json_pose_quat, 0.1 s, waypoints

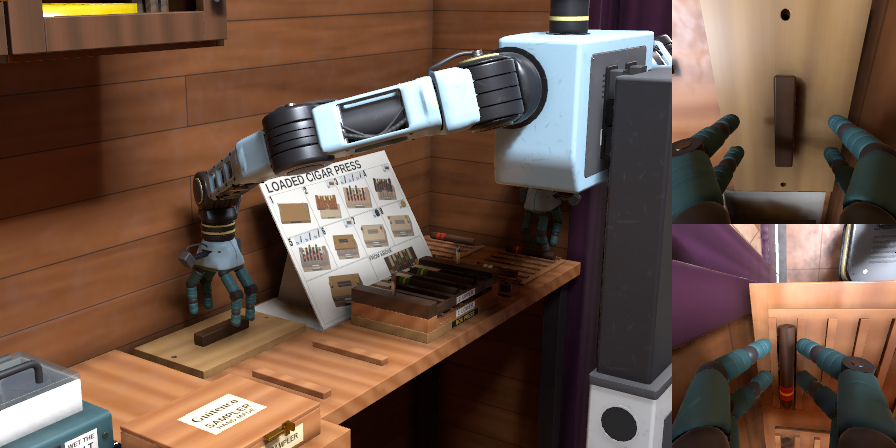R 300 -506 41, -1 -9 -100, 1 100 -9, 23, tips 19 -20 131, 19 20 131, -19 20 131, -19 -20 131. L 551 293 57, 0 0 -100, 100 -1 0, 85, tips 19 51 131, 19 -51 131, -19 -50 131, -19 51 131. Base. Camera -542 1417 617, 58 -78 -25, -80 -60 -1
{"right": {"position": [0.300, -0.506, 0.041], "rotation": [0.003, -0.006, -0.999, 0.047], "gripper": 0.023, "thumb": [0.019, -0.020, 0.131], "index": [0.019, 0.020, 0.131], "middle": [-0.019, 0.020, 0.131], "ring": [-0.019, -0.020, 0.131]}, "left": {"position": [0.551, 0.293, 0.057], "rotation": [0.003, -0.709, -0.705, 0.000], "gripper": 0.085, "thumb": [0.019, 0.051, 0.131], "index": [0.019, -0.051, 0.131], "middle": [-0.019, -0.050, 0.131], "ring": [-0.019, 0.051, 0.131]}, "base": [0.000, 0.000, 0.000]}

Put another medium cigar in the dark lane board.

{"right": {"position": [0.300, -0.505, 0.022], "rotation": [0.019, -0.005, -0.999, 0.050], "gripper": 0.016, "thumb": [0.019, -0.016, 0.131], "index": [0.019, 0.016, 0.131], "middle": [-0.019, 0.018, 0.131], "ring": [-0.019, -0.015, 0.131]}, "left": {"position": [0.552, 0.294, 0.057], "gripper": 0.086, "middle": [-0.019, -0.051, 0.131]}, "base": [0.001, 0.000, 0.001]}
